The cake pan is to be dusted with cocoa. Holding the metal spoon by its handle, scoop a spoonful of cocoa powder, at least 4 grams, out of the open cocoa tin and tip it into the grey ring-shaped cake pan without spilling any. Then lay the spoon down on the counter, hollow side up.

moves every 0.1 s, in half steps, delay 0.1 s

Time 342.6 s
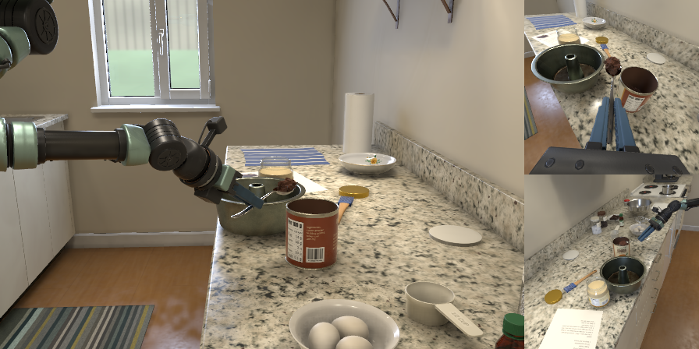C515 R500568467551557565579498439009e401521393

R461502548500480500500
R461502550500482500500
R459502552502482500500e507508505
R461500550502480500500e509510505
R461500550500480500500e515508505
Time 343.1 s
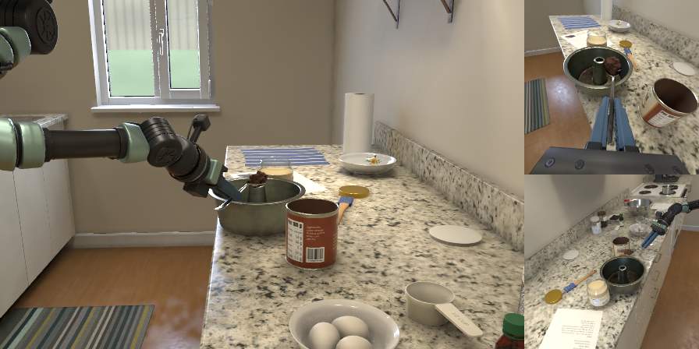C515 R490569480540557572588498453009e402522393

R463502548500482500500
R468502541500486500500
R475500533500488500500
R484500524500492502500
R489500515500494502500
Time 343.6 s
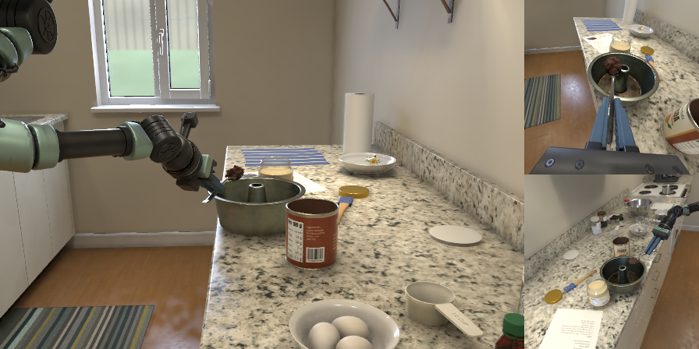C515 R481569492528557578595498468009e407523394

R494500505492498503500
R498498500482500506500
R500496498473500509500
R502494500469500509500
R502494502467500509500
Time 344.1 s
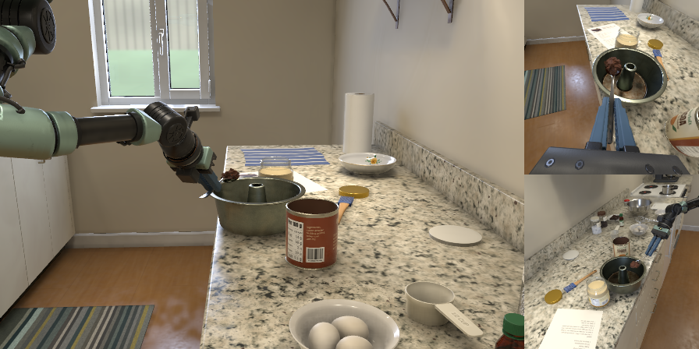C515 R479569493523567570595499469009e415519393

R502494504467500509500
R503494506467500509500
R503492510467500509500
R505490512465500510500
R505488514465500512500
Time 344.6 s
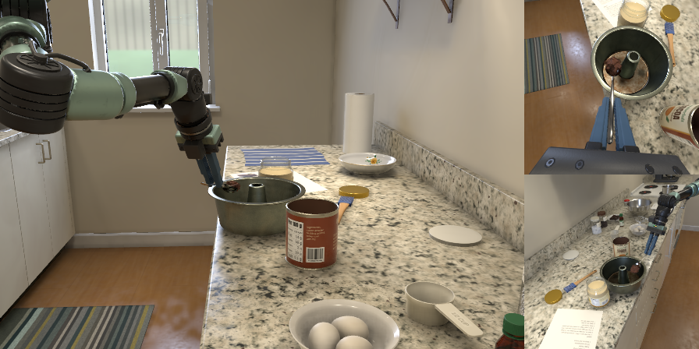C515 R480567495516588545595498470009e438510398

R503488514467500511500
R503490514467500509500
R506488516467500509500
R506486518467500509500
R506486519467500509500e557474589
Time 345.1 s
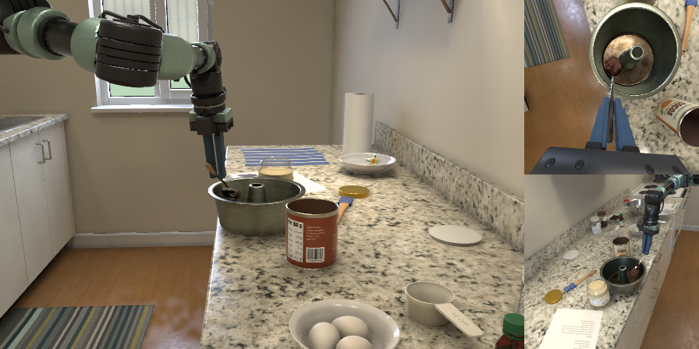C515 R482564499505599511596498471009e466496421

R506486519467500509500
R506486521467500509500
R506484523467500509500
R509486525467500511500
R509488527465500512500e519476605
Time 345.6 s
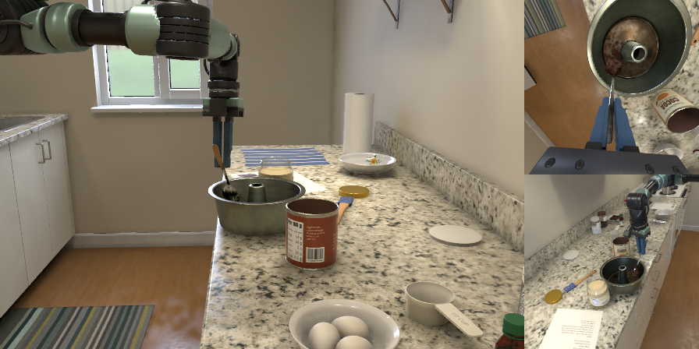C515 R483560504497598482596498471009e476491442

R509488527467500509500
R509490527467500507500
R509492529467498509500
R509492529467500509500
R509494525473500507500
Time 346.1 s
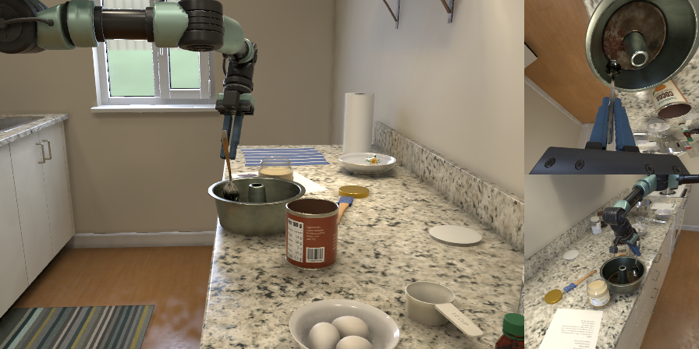C515 R486557513486584448596499472009e476489477

R506498519479500506500
R503500512488500503500
R502500504
Re494456517
Re493458515
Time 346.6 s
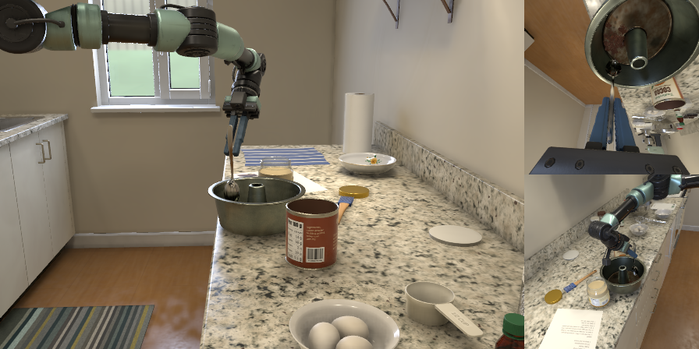C515 R487556517482576438596499472009e473491487

hold
hold
hold
R499488492506502499500e507478485
R494478484512506497500e512456459
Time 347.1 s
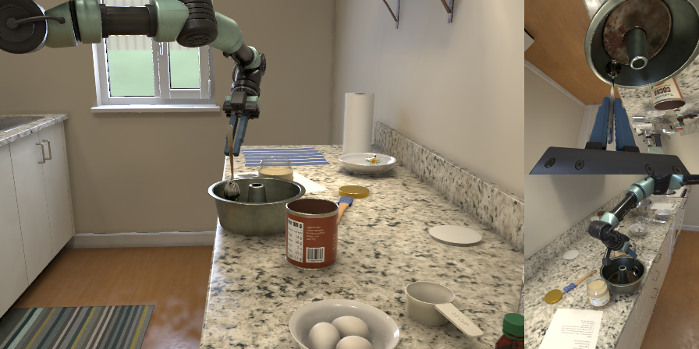C515 R487556516482577438596499472009e473483488

R491464471519514492500e516438424
R488454457527518489500
R486452443529520489500
R485456435529520489500e494450360
R487464429529520487500e481464353
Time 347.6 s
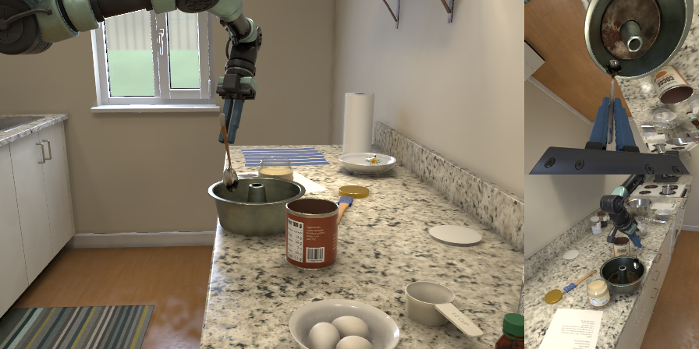C515 R484547507483588456592498460009e475469466

R490470423529522485500e467478351
R494478416527520485500e456504348
R497484412526520483500e439510353
R501494411526520483500e420506363
R505502409524520481500e405510375
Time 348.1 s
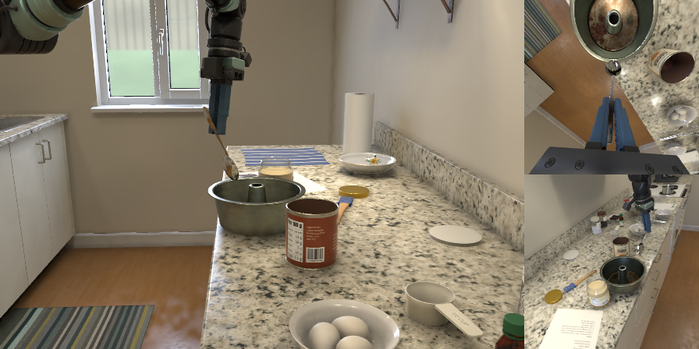C515 R482539485492599485582498443009e464465424

R509510409524520479500
R513518410524520479500
R517526412522520478500
R522534415520520476500
R524542421520520476500
